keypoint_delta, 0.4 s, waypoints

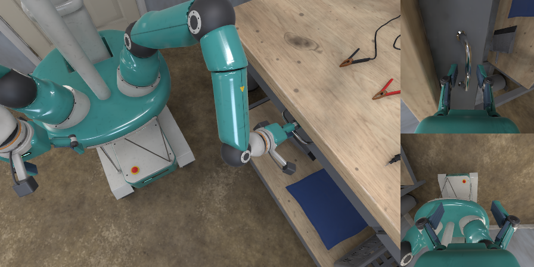R -335 483 146, 0 100 0, -88 0 -47, 96. L 271 576 267, 82 38 43, -33 93 -18, 41. Camera 626, -1 92 40, 100 1 0

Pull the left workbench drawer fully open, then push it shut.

R500500500 L506502503513464507487537493
